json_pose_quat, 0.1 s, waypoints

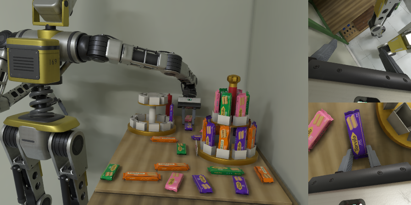R 394 -515 880, -41 -11 -91, -26 96 0, 35. L 211 112 862, -5 -62 -78, -82 47 -32, 110. Base. Camera -1111 -849 1292, 93 32 -20, 33 -94 4
{"right": {"position": [0.394, -0.515, 0.880], "rotation": [0.215, 0.130, -0.967, 0.028], "gripper": 0.035}, "left": {"position": [0.211, 0.112, 0.862], "rotation": [0.173, 0.432, -0.839, 0.282], "gripper": 0.110}, "base": [0.000, 0.000, 0.000]}

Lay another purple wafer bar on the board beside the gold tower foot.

{"right": {"gripper": 0.051}}
